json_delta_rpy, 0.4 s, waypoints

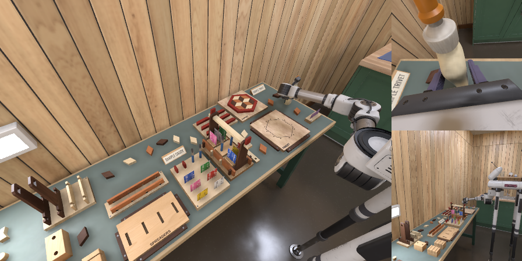R 756 -500 69, 20 -80 -57, -97 -24 0, 52. Base. Camera 258 570 809, 58 -37 -72, -57 -82 -4

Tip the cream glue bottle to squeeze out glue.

{"arm": {"position": {"x": -0.3, "y": 0.0, "z": -0.1}, "rotation": {"roll": 0.2, "pitch": 0.3, "yaw": 0.6}, "grip": 0.43}, "base": {"forward": -0.1, "left": -0.3, "turn_left": 0.0}}
